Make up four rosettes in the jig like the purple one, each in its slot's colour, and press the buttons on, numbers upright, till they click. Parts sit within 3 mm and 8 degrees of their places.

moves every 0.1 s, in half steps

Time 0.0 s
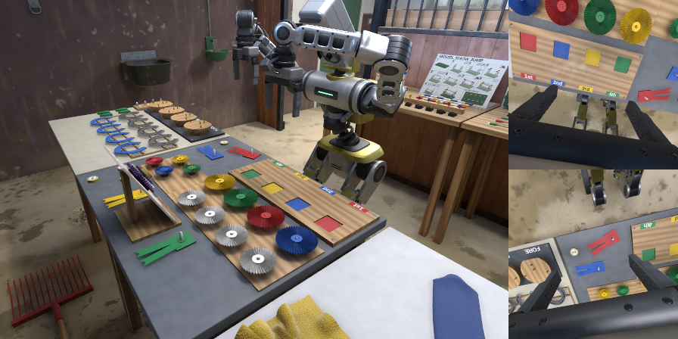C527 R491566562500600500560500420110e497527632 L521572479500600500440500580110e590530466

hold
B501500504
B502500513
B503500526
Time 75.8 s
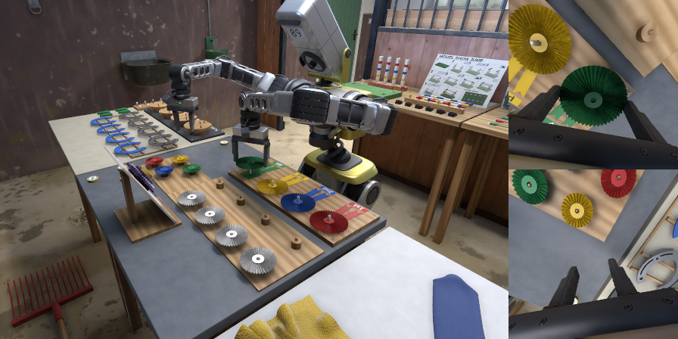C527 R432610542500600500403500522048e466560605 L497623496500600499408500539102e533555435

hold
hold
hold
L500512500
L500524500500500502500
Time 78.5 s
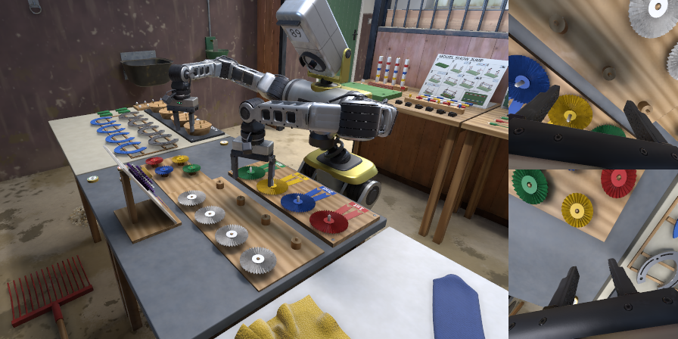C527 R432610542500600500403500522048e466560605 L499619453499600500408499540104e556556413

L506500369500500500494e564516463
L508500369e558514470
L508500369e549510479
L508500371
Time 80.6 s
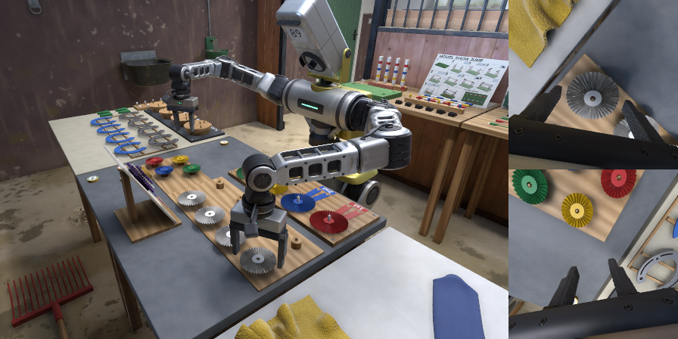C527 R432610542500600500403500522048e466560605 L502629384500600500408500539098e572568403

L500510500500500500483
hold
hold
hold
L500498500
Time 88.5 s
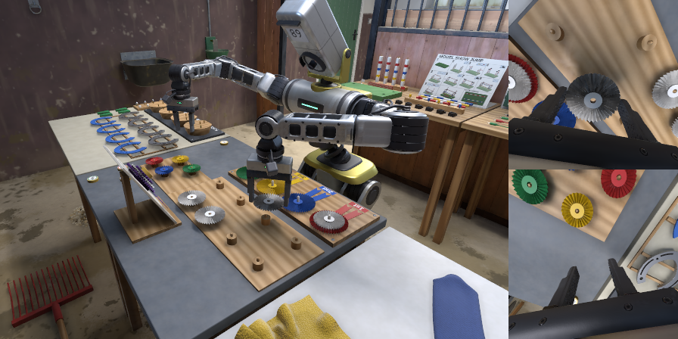C527 R432610542500600500403500522048e466560605 L510619427500600499403500523083e579560403

L591504582e546494494
L582508572e537494497
L568514561e527496497
L547518541e513506498
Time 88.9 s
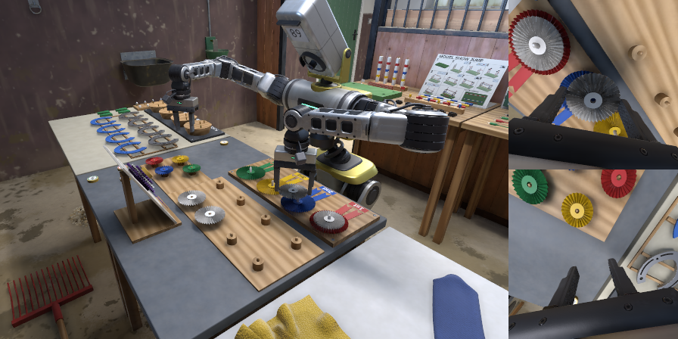C527 R432610542500600500403500522048e466560605 L530621445500600499403500523083e587559402

L524516523e502508498
L510510510e502504498
hold
hold
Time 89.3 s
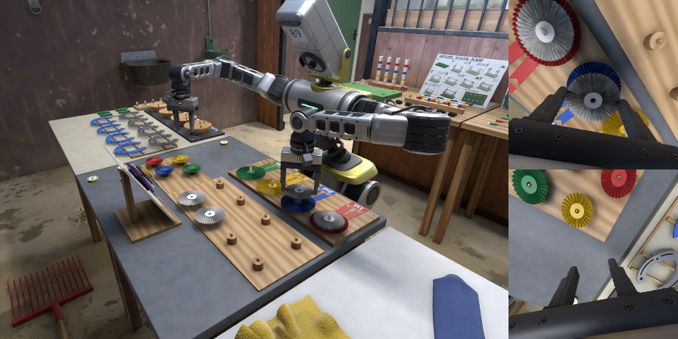C527 R432610542500600500403500522048e466560605 L533623448500600500403500523083e588560402

hold
L498510500
L498520500
L498526500
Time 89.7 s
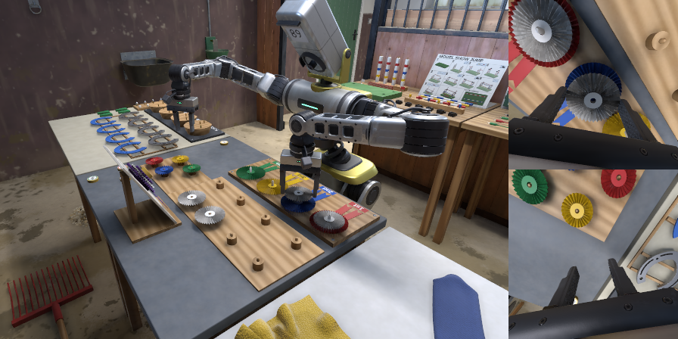C527 R432610542500600500403500522048e466560605 L533626448500600500403500522083e587561402

L498524500
L500522500
L500520500
L500514500
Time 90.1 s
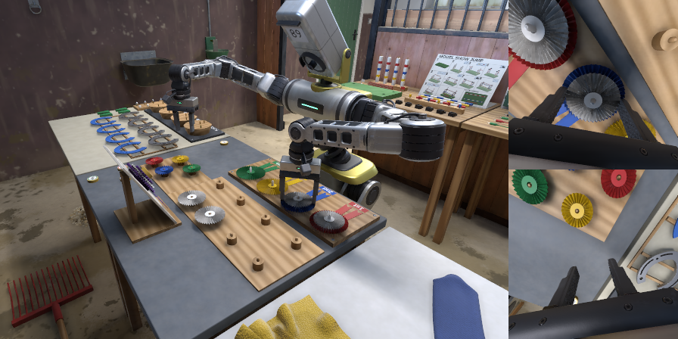C527 R432610542500600500403500522048e466560605 L533630448500600500403500523083e586563401

L500508500500500502512
L500504500
L500502500500500500500
hold
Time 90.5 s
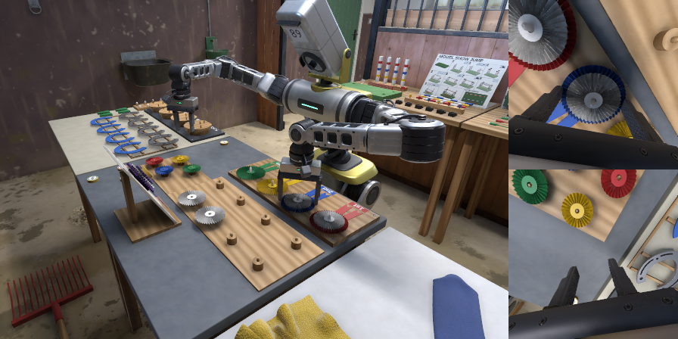C527 R432610542500600500403500522048e466560605 L533631448500600500403500523095e587564401

hold
hold
L500486500500500500503
L498472500
L494456499
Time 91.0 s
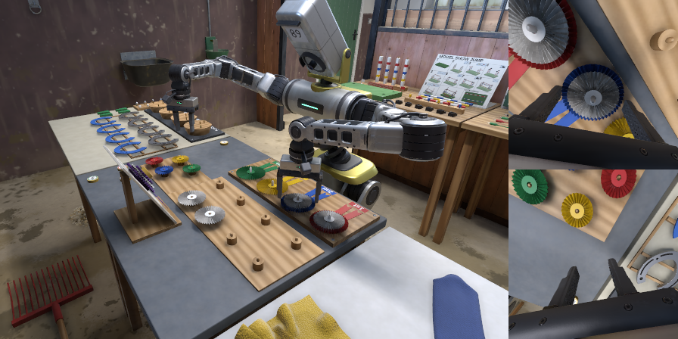C527 R432610542500600500403500522048e466560605 L532628448500600500403500523098e587562402

L483450495
L450458485500498500500e472476507
L419472475500494500500e445480512
L394488468500490500500e428488515
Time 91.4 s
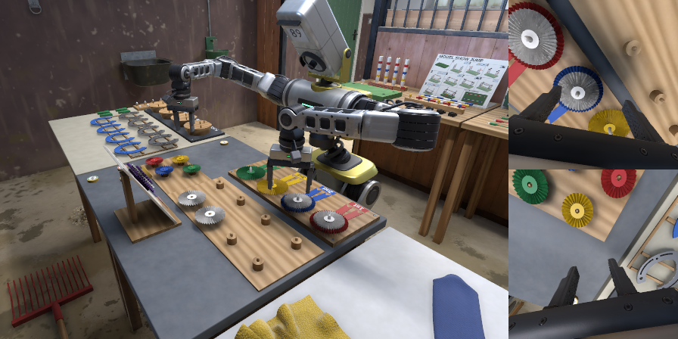C527 R432610542500600500403500522048e466560605 L522619445500600500402500521098e581558403

L383498464500490500500e417496521
L379500463500490500500
L379500463500490500500
L377502463500488502500
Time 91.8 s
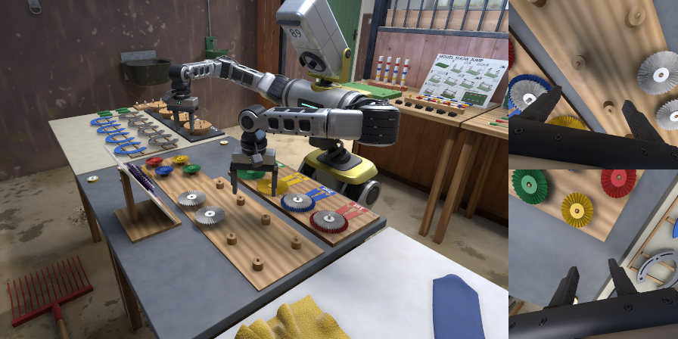C527 R432610542500600500403500522048e466560605 L497619437501600500401501513098e562558409

L379504461500488502500
L390508465500492502500
L410514471498494502500
L439518480
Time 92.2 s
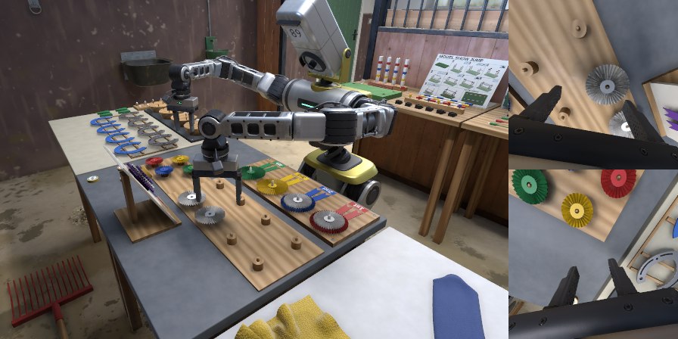C527 R432610542500600500403500522048e466560605 L476620431501600501400501507098e545562419

L465520489
L487514494
L496504497
hold
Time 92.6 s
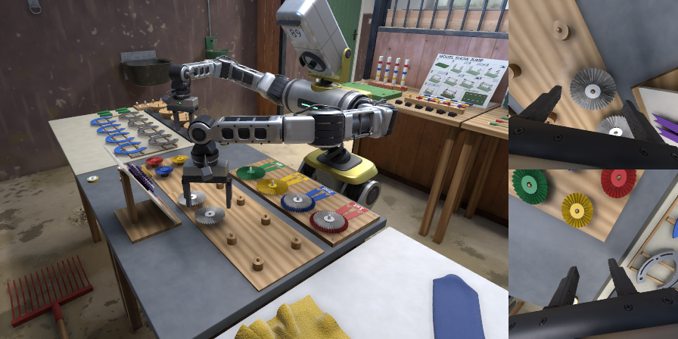C527 R432610542500600500403500522048e466560605 L469623429500600500400500506098e541564422

L500500500
L500504500
L500514500
L500526498
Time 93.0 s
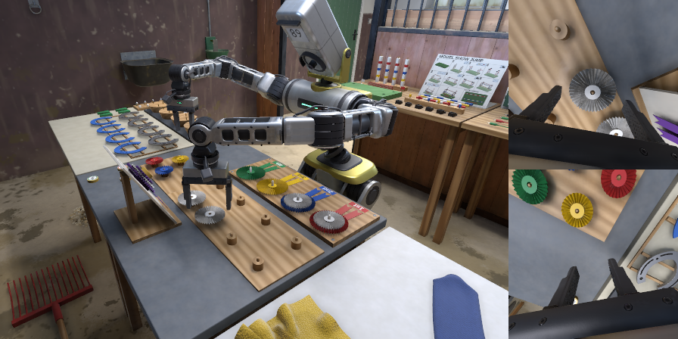C527 R432610542500600500403500522048e466560605 L469625429500600500400500506098e541565422

L502532498
L500530498
L500522498
L500512500500500500483
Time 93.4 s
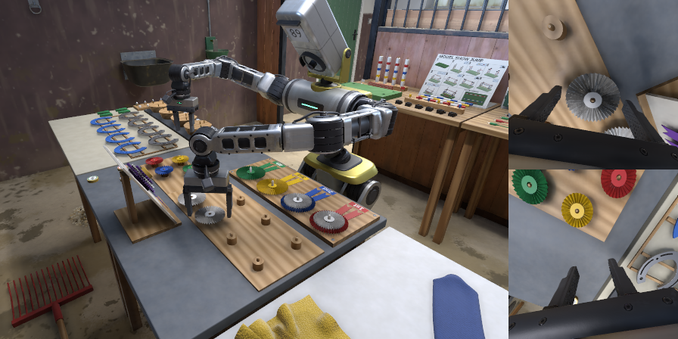C527 R432610542500600500403500522048e466560605 L469630428500600500400500506098e541568422

hold
hold
hold
L500498500
L500488500
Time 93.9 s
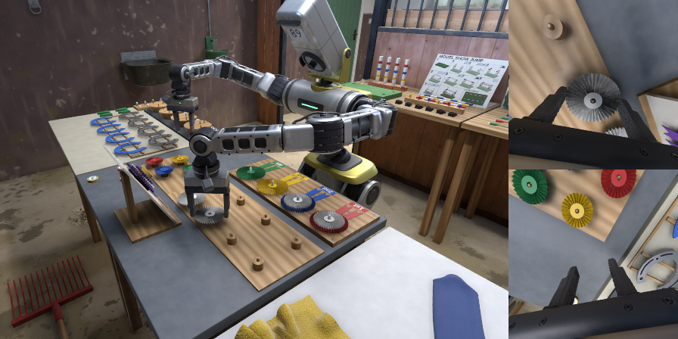C527 R432610542500600500403500522048e466560605 L469630428500600500400500506083e541568422

L500474500
L503460505
L512452510
L533460531
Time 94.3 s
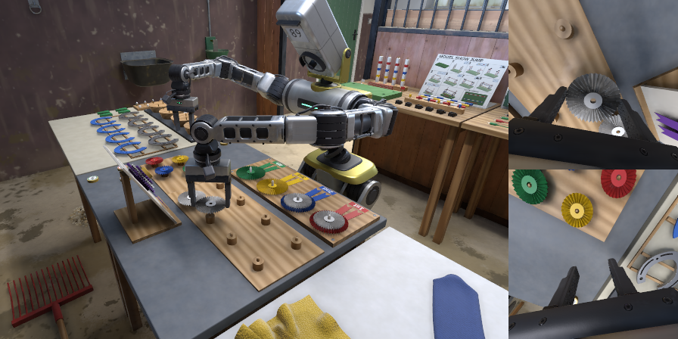C527 R432610542500600500403500522048e466560605 L471622430500600499400500505083e542564421

L555474553e542466473
L574486571
L584496583
L590500586
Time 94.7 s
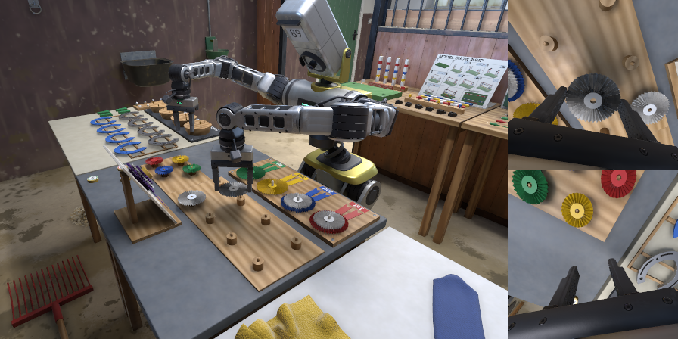C527 R432610542500600500403500522048e466560605 L485619443500600499400500506083e551558415

L592500586
L589502588
L588504585e513482498
L579508576e506482503
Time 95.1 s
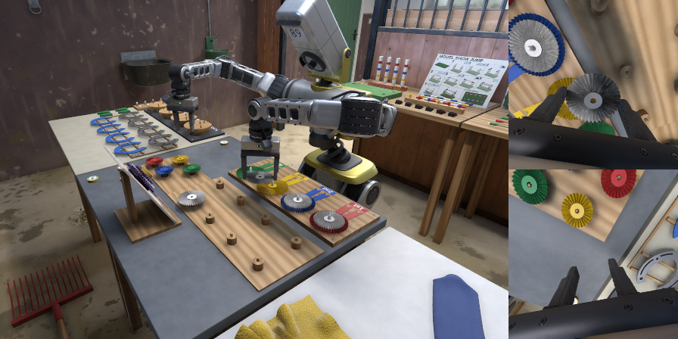C527 R432610542500600500403500522048e466560605 L504619462500600499400500506083e557555413

L566514563e497490506
L543518543
L524516525
L510512510
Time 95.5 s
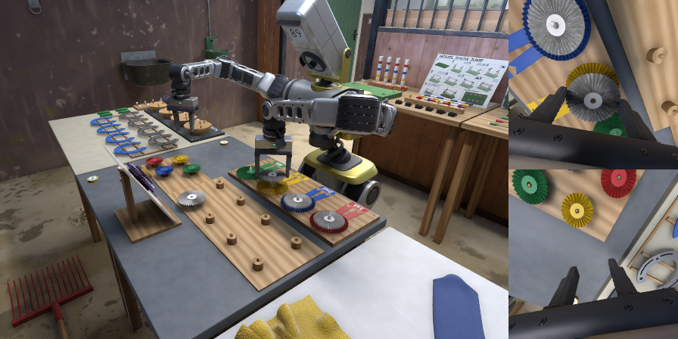C527 R432610542500600500403500522048e466560605 L515623472500600499400500506083e556554414

hold
hold
hold
L500510502
L500520502
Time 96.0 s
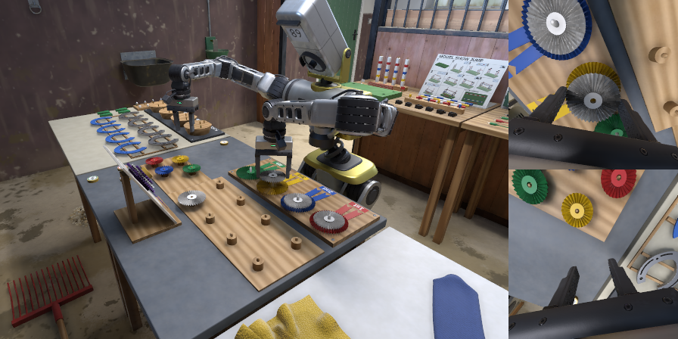C527 R432610542500600500403500522048e466560605 L515624472500600500400500505083e555554414

L500524500
L500524500
L500524500
L500522500
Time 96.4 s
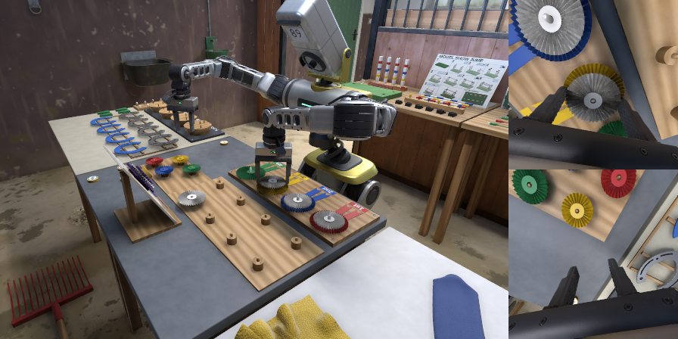C527 R432610542500600500403500522048e466560605 L515629472500600500400500506083e554557414

L500514500
L500508500500500500512
L500504500
L500502500
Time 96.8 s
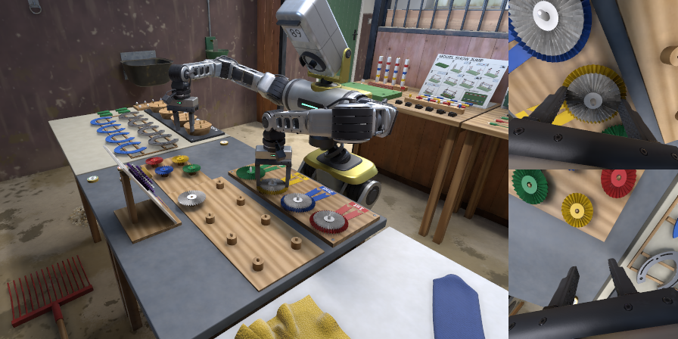C527 R432610542500600500403500522048e466560605 L515631472500600500400500506083e553558414

hold
hold
hold
hold
hold
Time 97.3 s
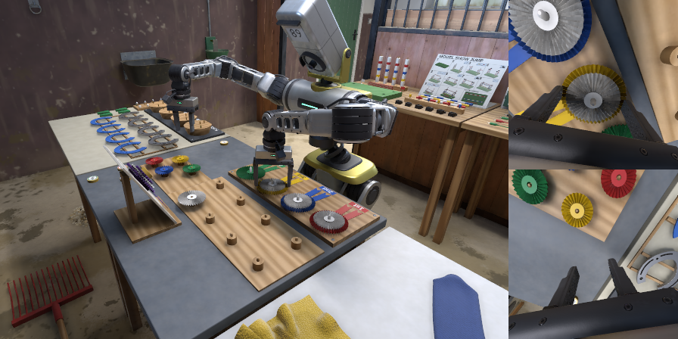C527 R432610542500600500403500522048e466560605 L515631472500600500400500506095e553558414

R502502488500498500500 L500490500
R507504471500494500507 L500476498
R513504443500490500500 L503458494
R519506420500486500508 L507446485500498500500
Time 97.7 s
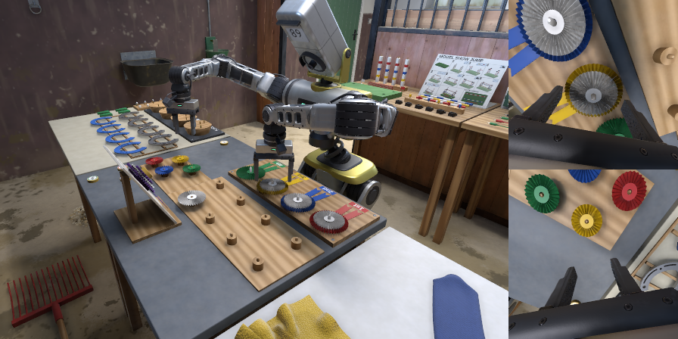C527 R434611533500600500401500517064e464558601 L515625471500600500400500505095e555556413

R525510399500482500500e472462422 L516450458500488500500e553474479
R528512383500480500508e471462403 L527462432500474500500e577482468
R529512375500478500500e475472394 L538474407500458500500e601496462
R529512375498478500507e480482388 L542482394500448500500e614508464
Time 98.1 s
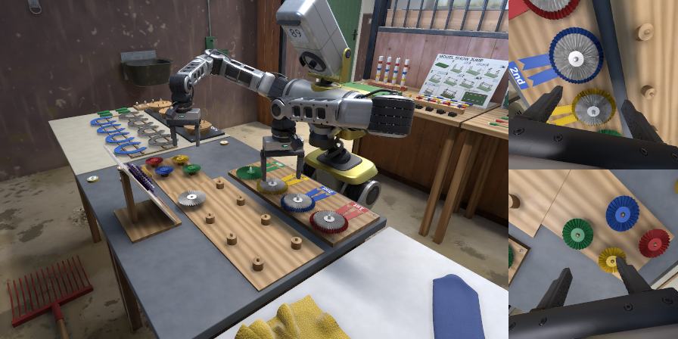C527 R440613508500600500400500502079e458551581 L522617455500600500402500482095e571553407

R529512377498478500500 L545484388500444500500e617516471
R529510377498478502508 L545486388500444500500e613518480
R529512377500478502500 L546486386500444500500
R529512377500480500512 L546486386498442498500
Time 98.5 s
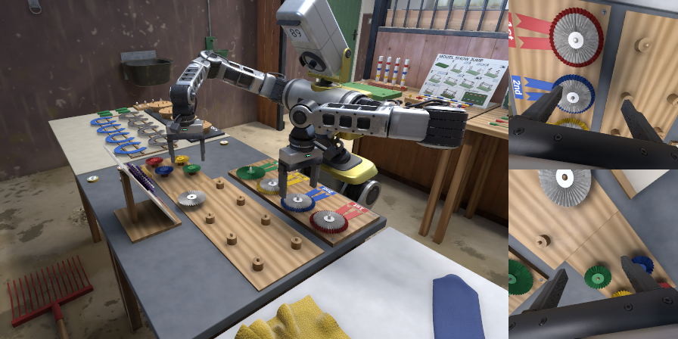C527 R446616482500600501401500486098e456549555 L531614431500600500418500443095e596557403

R529512377498480500500 L546486386498442498500
R527514379498480500500 L546486386498444500500
R524518393498482502500 L546486386500444500500
R521520410500488502500 L546486386500444500500
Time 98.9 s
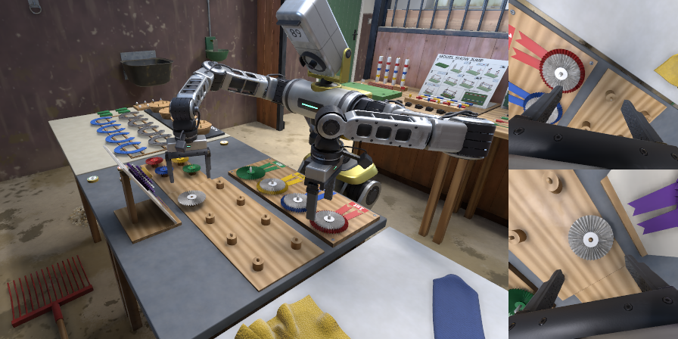C527 R452619457500600500404500472099e462555530 L541611406500600501449501414095e612563404

R511520441 L543484390498444500500e535510509
R506520469498498500500 L542486394498446500500e525500509
R500512490 L536488407498454500500e513502505
L528490424498462500500e504504501
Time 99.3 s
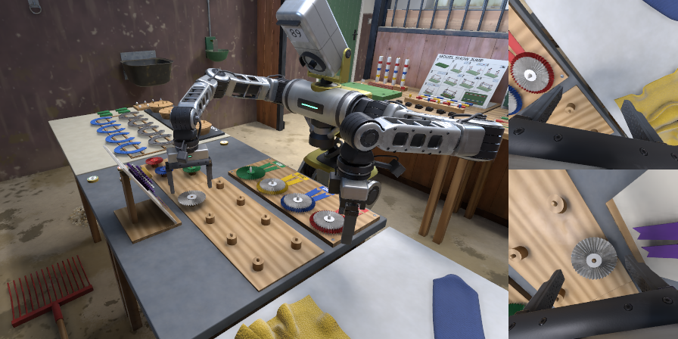C527 R453623451500600500404500471099e466559521 L550608385500600500484500401095e618565405

L520492449498474500500
L512496470498484500500
L505498487
L501498496
